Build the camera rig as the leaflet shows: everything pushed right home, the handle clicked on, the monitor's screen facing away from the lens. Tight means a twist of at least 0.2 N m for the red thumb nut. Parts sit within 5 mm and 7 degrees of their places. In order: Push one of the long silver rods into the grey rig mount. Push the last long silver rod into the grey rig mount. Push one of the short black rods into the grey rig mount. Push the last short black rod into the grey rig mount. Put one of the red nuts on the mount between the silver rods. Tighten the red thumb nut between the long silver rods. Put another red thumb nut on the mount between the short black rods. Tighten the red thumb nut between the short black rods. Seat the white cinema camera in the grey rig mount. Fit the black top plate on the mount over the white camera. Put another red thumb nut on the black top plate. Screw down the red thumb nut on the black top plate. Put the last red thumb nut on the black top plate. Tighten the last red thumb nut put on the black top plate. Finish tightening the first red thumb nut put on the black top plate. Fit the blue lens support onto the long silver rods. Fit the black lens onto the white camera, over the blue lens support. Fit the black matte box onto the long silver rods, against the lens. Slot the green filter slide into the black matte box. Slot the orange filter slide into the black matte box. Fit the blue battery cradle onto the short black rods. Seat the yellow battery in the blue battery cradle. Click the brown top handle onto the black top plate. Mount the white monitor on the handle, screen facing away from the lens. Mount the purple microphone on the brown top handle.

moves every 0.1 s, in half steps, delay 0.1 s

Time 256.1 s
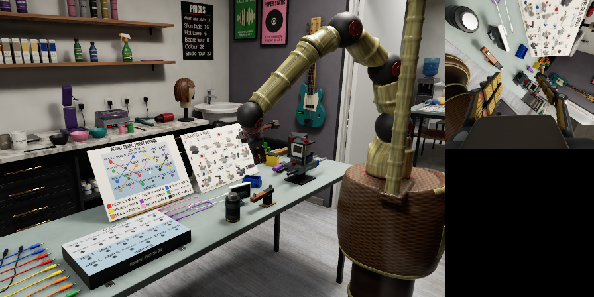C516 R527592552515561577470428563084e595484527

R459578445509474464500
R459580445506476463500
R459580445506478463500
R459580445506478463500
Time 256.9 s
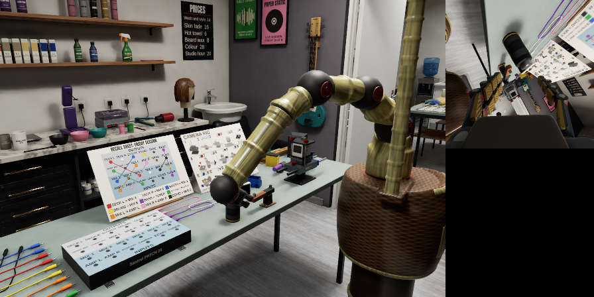C516 R508626526517542589417457536084e568529503

R474566482506484461500
R485552506506486463500
R498538528505488467500
R504524543503490474500
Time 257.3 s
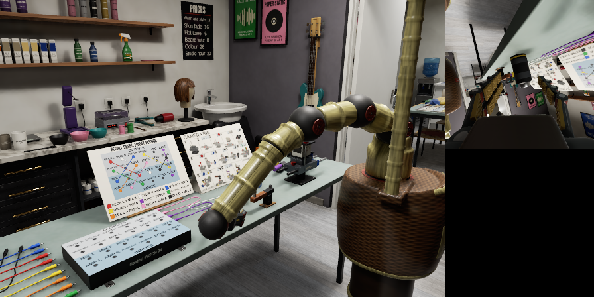C516 R502641521518532593405483524084e563553498

R508512541503492480500
R507506531502494487500
R507502519
R505498509499500498500
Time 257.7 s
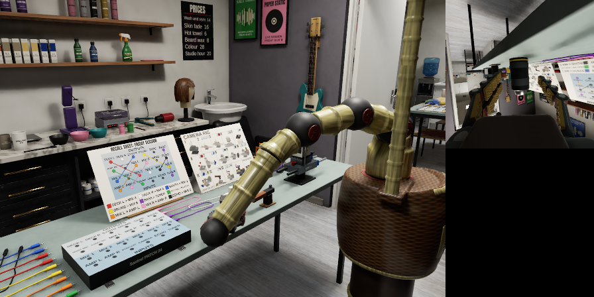C516 R503645529517527595402498518084e561556500

hold
R502496501500500500500
hold
hold
R504496501
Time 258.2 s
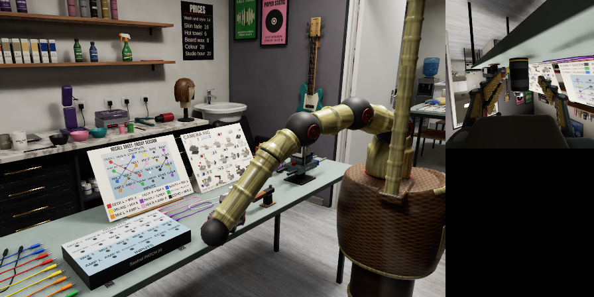C516 R503646530517527595402499518084e561556501

R505496503
R507496504
hold
hold
hold
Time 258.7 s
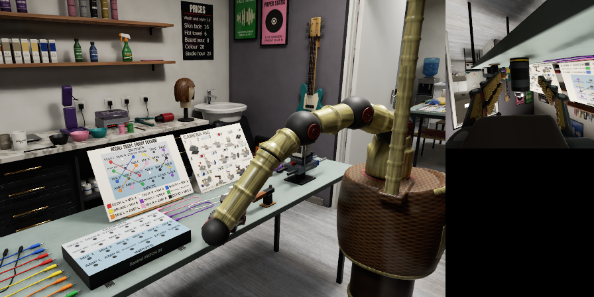C516 R503646531517527595402499518084e561555501

R504498507
R506500515
R508504527
R508508537
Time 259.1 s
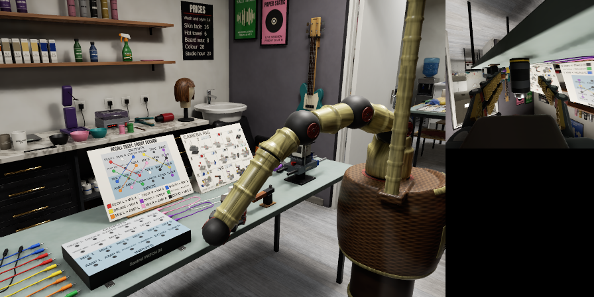C516 R504646533517527595402499518084e561555502

R511508545
R513508546
R512506540
R508504529
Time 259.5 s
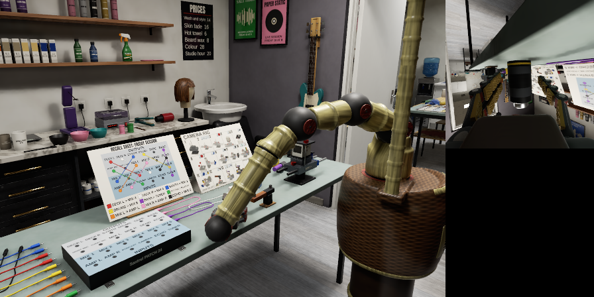C516 R506649542517527595402499518084e560553506

R505500517
R505500511
hold
hold
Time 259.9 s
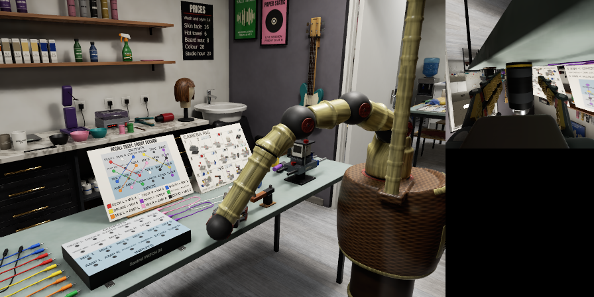C516 R506650546517527595402499518084e559552508

R502494499500500500462
hold
hold
hold
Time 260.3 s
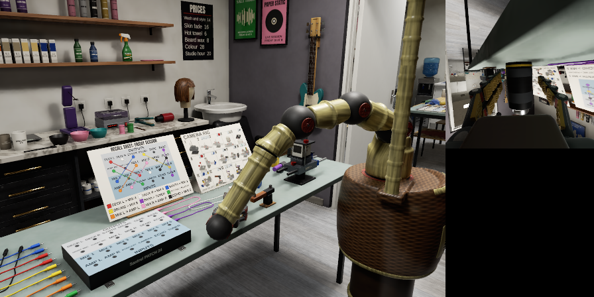C516 R506650546517527595402499518084e559552508

hold
hold
hold
hold
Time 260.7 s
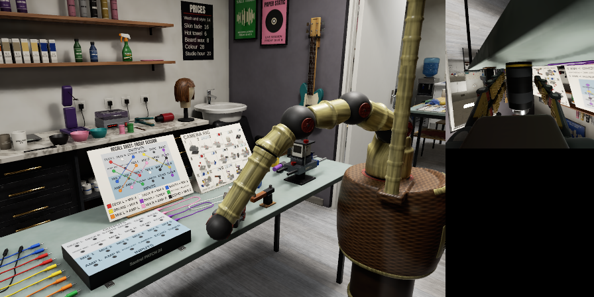C516 R506650546517527595402499518064e559552508

hold
hold
hold
hold
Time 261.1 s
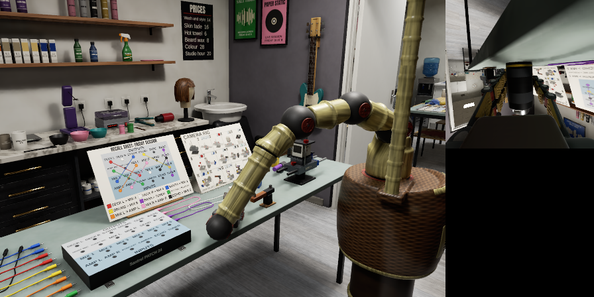C516 R506650546517527595402500518057e559552508

hold
hold
R504490501
R504482501
R505466505499500504500
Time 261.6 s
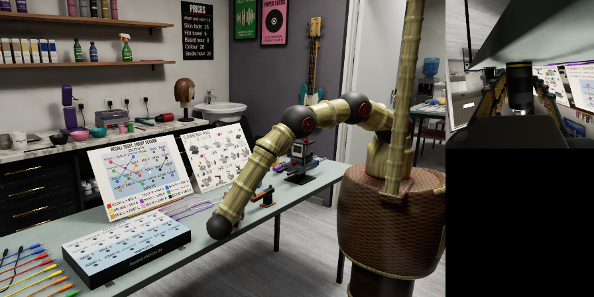C516 R506649546517527595402500518057e559552509

R511452509499502511500
R520436519499508519500
R529424527499512525500
R535416536497514534500
